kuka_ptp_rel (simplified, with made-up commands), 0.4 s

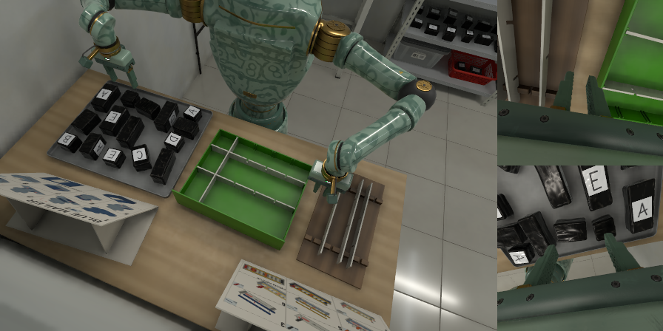R joints 101 76 -70 120 -130 133 -3, 421 -359 181, 1 0 -100, 0 -100 0, 70. L joints 111 66 -102 102 -120 103 0, 504 373 88, -1 0 -100, -5 -100 0, 20. Torso joints 227. Base. Camera 937 265 880, -47 -15 -87, -37 93 4

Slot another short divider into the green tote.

L: PTP_REL {A1 1.14, A2 5.83, A3 -0.96, A4 -9.35, A5 -0.35, A6 1.19, A7 -15.70}
